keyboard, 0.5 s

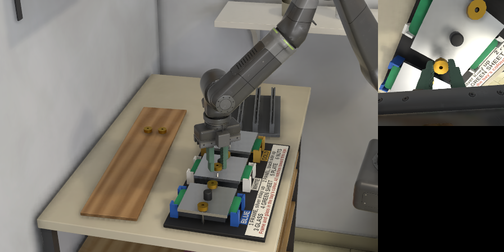R 55 861 1410, 0 100 0, 93 0 36, 24. Base. Camera 948, -1 47 88, 100 2 0

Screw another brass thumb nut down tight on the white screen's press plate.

> f7 x23
